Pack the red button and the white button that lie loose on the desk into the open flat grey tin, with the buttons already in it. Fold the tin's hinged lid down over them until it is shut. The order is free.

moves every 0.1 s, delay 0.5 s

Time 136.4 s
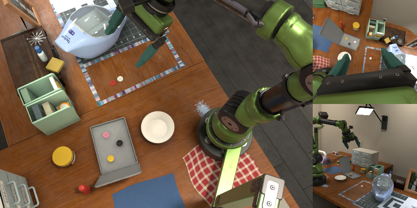C568 R481643343447582478432474568094e567596302

hold
R498507503499503500500
R495517507498508500493
R492527511496513499500
R491535514495516499472
R490540517494518500500
R489542518494518500460
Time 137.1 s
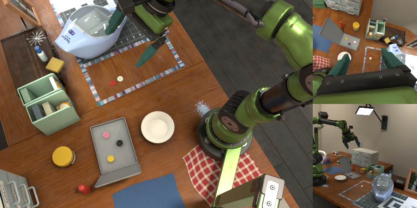C568 R481643343446582478432474568094e567596302

R489544517495518500471
R489545517495519501480
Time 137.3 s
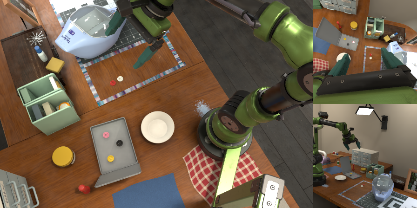C568 R479648345445581480437476574094e567596302

R489547518494519501500
R489549518494518501500
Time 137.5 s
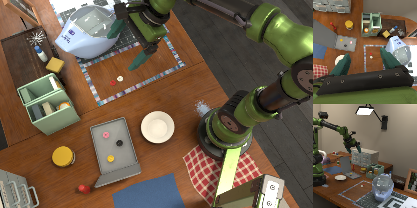C568 R476659350443581485450481584074e563595304

R489551518495518501500
R490552517495518501500
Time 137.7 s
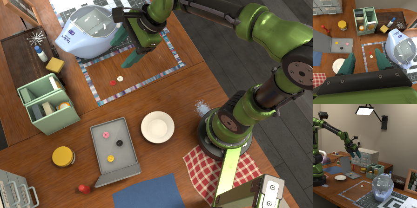C568 R474666352442580488459484590052e561595306

R492550514495516501500
R494547511496514502500
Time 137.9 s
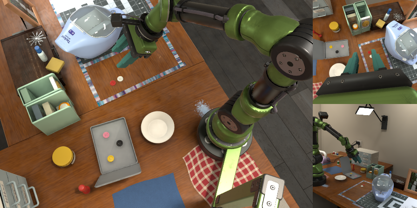C568 R471678357439579494475489596040e554594313

R496543509497511501500
R498534506499507500500
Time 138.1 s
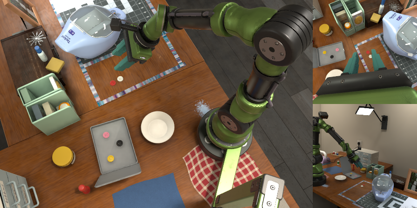C568 R469687360439579497485492599040e551594317

R499524503
R500512502
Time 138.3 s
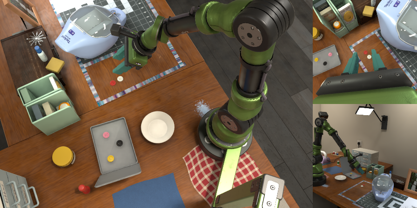C568 R467698364438579502498496600040e543595324

hold
hold
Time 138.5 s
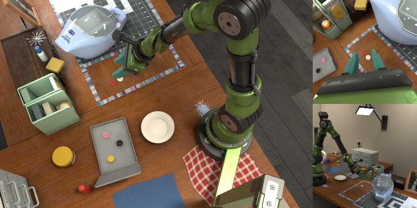C568 R466708366438578505508500600040e536598332

R497508500500501500500
R494516500
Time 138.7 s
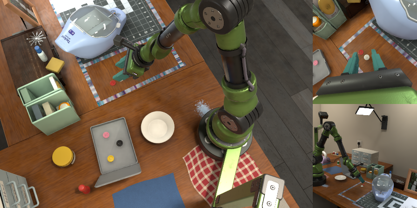C568 R466715367438578507512500599040e531601337

R495516500
R498512500
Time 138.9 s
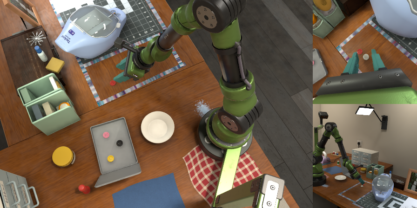C568 R466717367438578508512500599040e528603339

R500507500
R500503501
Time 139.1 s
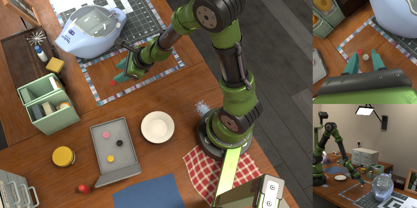C568 R465718367438578508513500599040e527603340

hold
hold
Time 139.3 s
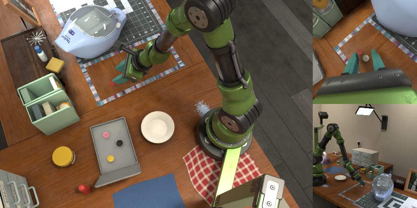C568 R464721367438578508513500599040e525605341

R500499500500500500474
hold
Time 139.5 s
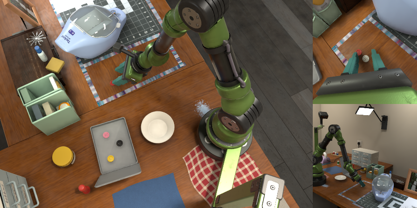C568 R464723367438578508513500599040e522606342

hold
hold
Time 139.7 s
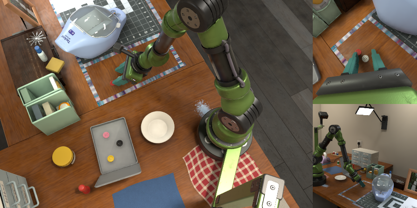C568 R464724367438578508513500599040e521607342

hold
hold
hold
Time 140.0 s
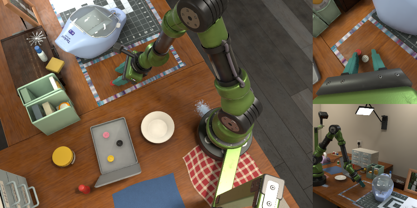C568 R464724367438578508513500599040e521607342

hold
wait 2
R500500500500500500492
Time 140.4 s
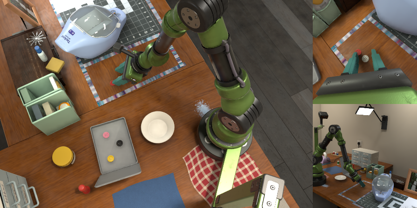C568 R464724367438578508513500599040e522607342

hold
hold
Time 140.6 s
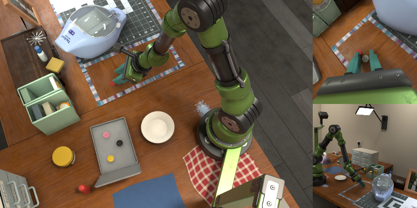C568 R464724367438578508513500599021e522607342

R500491497500499500500
R500482493500497500500
R499477481500492500500
R499477467500487500500
R500481460500484500500
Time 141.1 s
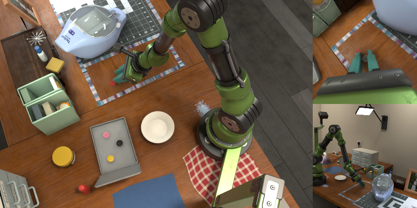C568 R464724367438578508513500599020e522607342

R499488457499483500500
R499493457499483500500
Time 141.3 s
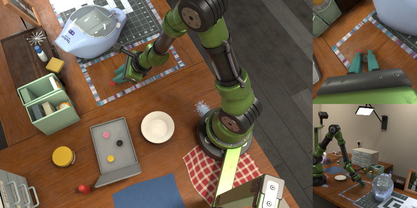C568 R464721366438578508512500599020e525604340

R500496457500483500500
R499499456500482500500
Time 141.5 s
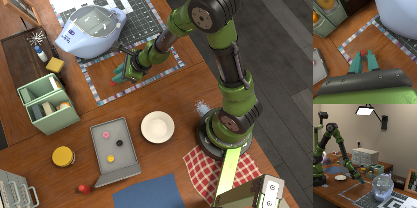C568 R464716361437578503504500600020e530601336

R499502456499482500500
R500505457499483500500
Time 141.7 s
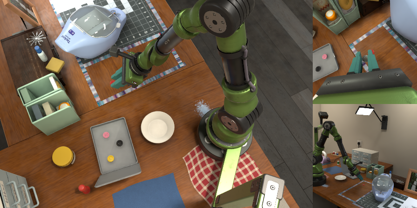C568 R464712352438578496492499600020e532599333

R500508460500484500500
R500510470500488500500
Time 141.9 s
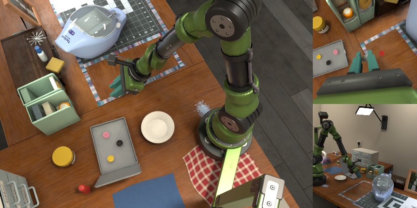C568 R464711345438578489483500598020e533599331

R501512481500492500500
R501508491
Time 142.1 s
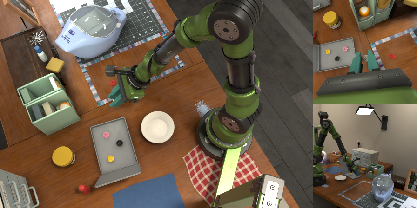C568 R464711335440578481470500595020e533598329

hold
R500500500
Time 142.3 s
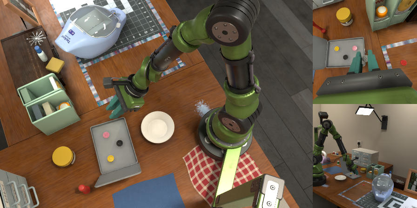C568 R464712326443578473457500590020e532599329

hold
R500501500
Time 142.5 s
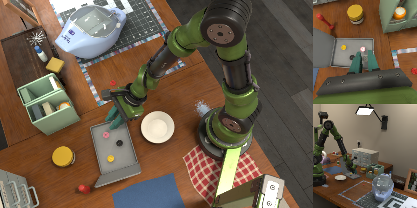C568 R464714319446578468449500586020e529600329

R500508500
R501515500
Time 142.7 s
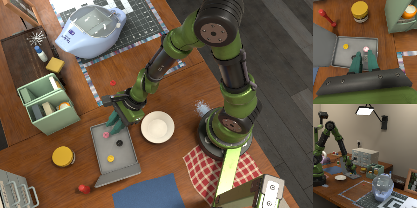C568 R464716317447578466446500584020e527600330

R501515500
R500513500
R500508500
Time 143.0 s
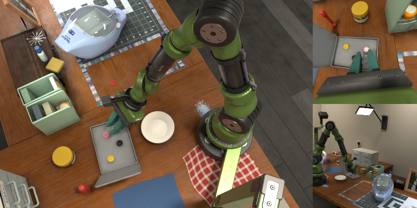C568 R464716317447578466446500584020e527600330

R500502500500500500510
R501500500500500500509
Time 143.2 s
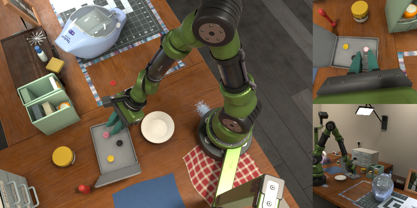C568 R464718317447578466446500584020e524602332

hold
hold
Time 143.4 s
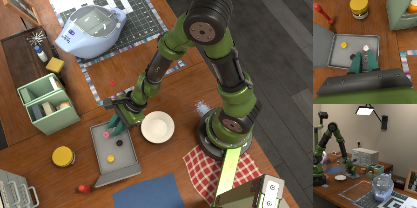C568 R464721317447578466446500584020e522603333

hold
hold
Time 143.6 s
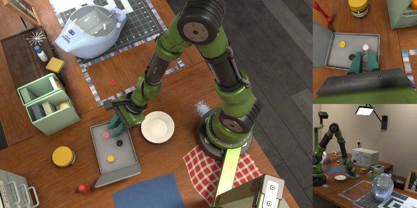C568 R464723316447578466446500584020e520604334

hold
hold
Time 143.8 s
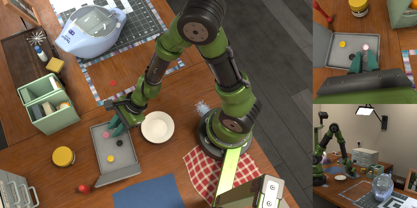C568 R464723316447578466446500584028e520604334

hold
R499489503500501500500
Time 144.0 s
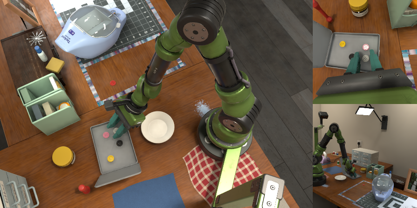C568 R464723317447578466446500584029e520604334

R499479508500503500500
R498475522500508501500
R496477537499514501507
R495484545499518501500
R495491547499519501511
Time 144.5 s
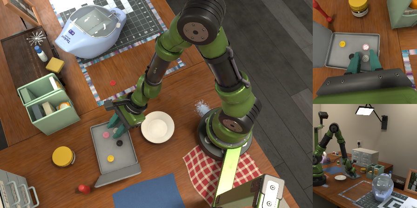C568 R464723317447578466446500584029e520604333

R495497548500519501500
R496501548500519501500
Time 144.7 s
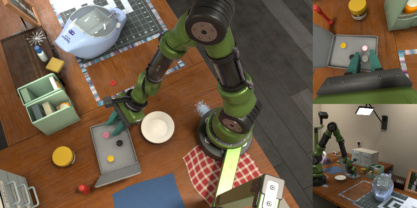C568 R464717319446578468449500586029e528600331

R496505547500519502500
R497509545500518502500
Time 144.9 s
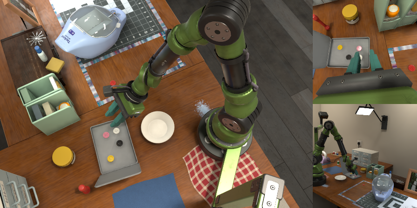C568 R463713326443577473457500590029e530599330

R498513535501514501500
R499514523501509500500
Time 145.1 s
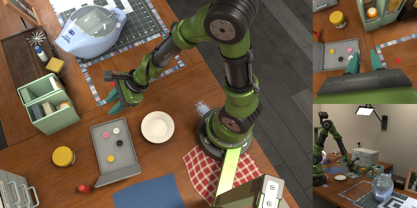C568 R462710339438577483474500596040e532599331

R499509511
R500503503500501500500
